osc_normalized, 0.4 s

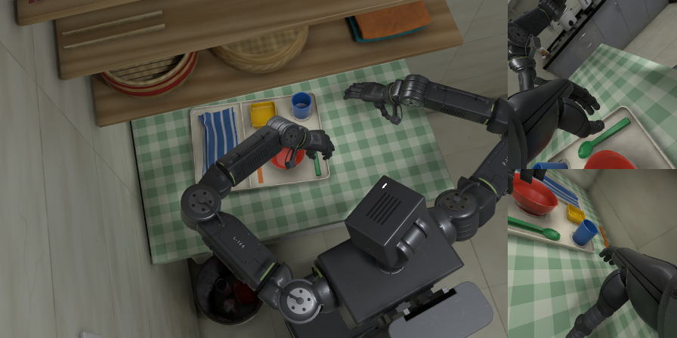R 485 -252 865, 4 4 -100, 84 53 6, 81, tips 13 -30 91, 18 108 91, 3 108 93, -11 109 90, -25 102 74. L 417 -53 874, -1 -2 -100, 33 94 -3, 17, tips 13 -25 104, 20 -54 106, 5 -54 105, -8 -34 55, -18 -32 49. Base. Camera -53 299 2277, 35 -11 -93, -46 -89 -6

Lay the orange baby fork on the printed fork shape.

[0.000, 0.000, 0.000, 0.000, 0.000, 0.000, -1.00, 0.000, 0.000, 0.000, 0.000, 0.000, 0.000, 0.000, 0.000, 0.000, 0.000, 0.000, 0.000, 0.000, 0.000, 0.000, 0.004, 0.003, 0.006, 0.000, 0.000, 0.000, 0.58, 0.000, 0.000, 0.000, 0.000, 0.000, 0.000, 0.000, 0.000, 0.000, 0.000, 0.000, 0.000, -0.001, -0.004, 0.007, 0.000, 0.000, 0.000]
